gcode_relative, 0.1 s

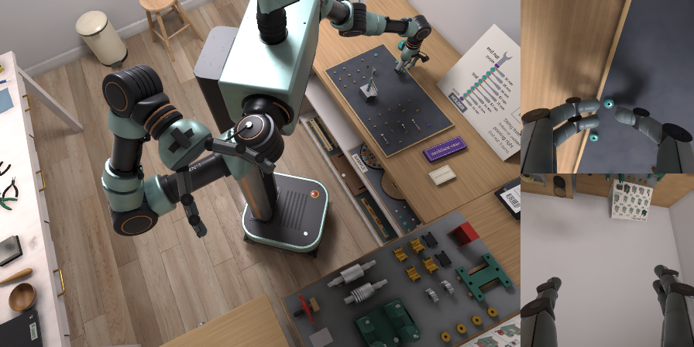R 103 -430 1612, 79 -46 -39, 52 85 5, 126, tips 0 -75 146, 12 74 147, -12 74 147. L 444 560 843, 0 0 -100, -58 -82 0, 18, tips 0 18 130, 12 -17 130, -12 -17 131. Base. Camera 262 -595 2130, -22 37 -90, 96 26 -12

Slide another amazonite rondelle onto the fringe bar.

T2 G91 G1 X0.1 Y-0.1 Z-3.0 A0.0 B0.0 C0.0 S17.9
